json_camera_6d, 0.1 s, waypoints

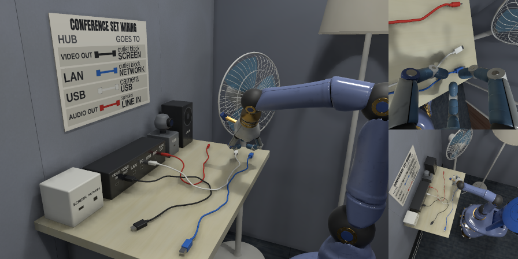R 179 57 1078, 2 56 83, 88 -41 26, 22, tips 0 -19 133, 17 9 132, -17 10 132. Base. Camera 441, 0 -96 -30
{"arm": {"position": [0.179, 0.057, 1.078], "rotation": [-0.481, -0.722, 0.497, 0.877, -0.406, 0.258], "gripper": 0.022, "thumb": [0.000, -0.019, 0.133], "index": [0.017, 0.009, 0.132], "middle": [-0.017, 0.010, 0.132]}, "base": [0.000, 0.000, 0.000]}

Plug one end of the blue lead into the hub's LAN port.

{"arm": {"position": [0.209, 0.074, 1.098], "rotation": [-0.373, -0.698, 0.611, 0.923, -0.349, 0.165], "gripper": 0.022, "thumb": [0.000, -0.018, 0.133], "index": [0.017, 0.009, 0.132], "middle": [-0.017, 0.010, 0.132]}, "base": [0.000, 0.000, -0.001]}
